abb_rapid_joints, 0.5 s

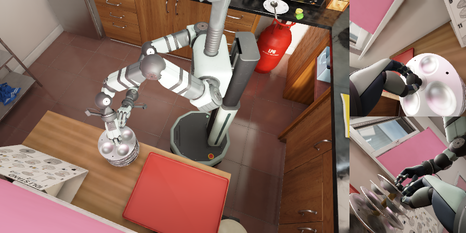R joints 89 -15 28 60 -66 15 -67, 480 263 141, 16 90 -41, 8 40 91, 0, tips 10 33 104, 17 44 105, 4 46 105, -8 36 47. L joints 137 0 5 87 61 -47 65, 496 347 175, 0 0 -100, 31 -95 0, 25, tips 14 -19 104, 20 -57 105, 5 -57 104, -9 -34 54. Torso joints 676. Base. Camera 224 724 1049, 0 -49 -87, -100 0 0
T_ROB_R: MoveAbsJ [88.8,-14.8,28.2,60.4,-66.1,14.6,-67.2], vmax, fine, tool0;
T_ROB_R: g_MoveTo 0.0;
T_ROB_R: Set_thumb [10.0,33.1,103.9];
T_ROB_R: Set_index [16.8,44.5,104.9];
T_ROB_R: Set_middle [3.6,45.8,105.0];
T_ROB_R: Set_ring [-8.2,35.7,46.6];
T_ROB_L: MoveAbsJ [136.5,-0.4,4.6,87.5,60.7,-46.8,65.2], vmax, fine, tool0;
T_ROB_L: g_MoveTo 25.4;
T_ROB_L: Set_thumb [14.2,-19.4,104.2];
T_ROB_L: Set_index [19.7,-57.4,105.4];
T_ROB_L: Set_middle [4.6,-57.3,104.3];
T_ROB_L: Set_ring [-8.6,-34.0,53.9];
Set_torso [675.9];
Set_base [0.0,0.0,0.0];

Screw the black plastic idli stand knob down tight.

T_ROB_R: MoveAbsJ [88.6,-14.9,28.2,60.0,-65.5,14.3,-66.7], vmax, fine, tool0;
T_ROB_R: Set_thumb [12.5,58.2,91.3];
T_ROB_R: Set_index [16.5,31.8,99.2];
T_ROB_R: Set_middle [4.3,32.4,97.3];
T_ROB_R: Set_ring [-8.2,35.3,46.9];
T_ROB_L: MoveAbsJ [154.2,10.7,0.9,116.2,33.1,-5.4,27.6], vmax, fine, tool0;
T_ROB_L: g_MoveTo 10.4;
T_ROB_L: Set_thumb [15.2,-50.7,92.2];
T_ROB_L: Set_index [17.6,-41.4,100.4];
T_ROB_L: Set_middle [4.7,-45.0,99.3];
T_ROB_L: Set_ring [-8.6,-34.0,51.1];
Set_base [-0.1,-0.1,0.0];
